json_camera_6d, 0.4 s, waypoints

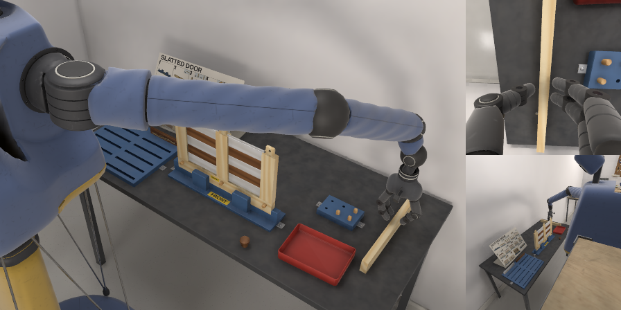R 541 202 1736, 0 77 64, -78 -39 48, 29, tips 0 -27 177, 15 25 178, -15 25 178. Base. Camera 1331, 0 -77 -64
{"arm": {"position": [0.541, 0.202, 1.736], "rotation": [-0.621, 0.502, -0.603, -0.784, -0.394, 0.479], "gripper": 0.029, "thumb": [0.000, -0.027, 0.177], "index": [0.015, 0.025, 0.178], "middle": [-0.015, 0.025, 0.178]}, "base": [0.000, 0.000, 0.000]}

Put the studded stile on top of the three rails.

{"arm": {"position": [0.538, 0.225, 1.756], "rotation": [-0.621, 0.502, -0.602, -0.784, -0.394, 0.479], "gripper": 0.024, "thumb": [0.000, -0.023, 0.177], "index": [0.015, 0.021, 0.178], "middle": [-0.015, 0.020, 0.178]}, "base": [0.000, 0.000, 0.000]}
